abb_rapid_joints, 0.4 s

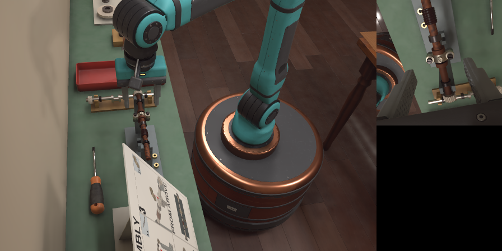R joints -21 0 92 0 89 121, 614 213 1042, 0 0 -100, 99 -17 0, 62. Camera 783 827 1684, -29 -59 -75, -93 36 8
MoveAbsJ [-21.1,-0.4,91.7,0.1,88.5,121.0], vmax, fine, tool0;
g_MoveTo 61.9;

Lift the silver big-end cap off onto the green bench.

MoveAbsJ [-21.2,-0.3,95.8,0.1,84.4,121.1], vmax, fine, tool0;
